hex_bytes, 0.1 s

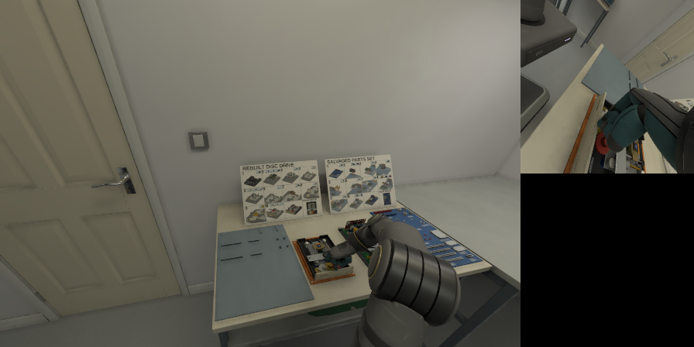R 264 573 394, 0 100 1, -100 0 7, 0, tips 18 36 68, 15 36 103, 6 37 62. Base. Camera 630, 0 45 89, 100 0 0

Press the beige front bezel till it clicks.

800805808800800800FFF800800800801810809800800800800800800
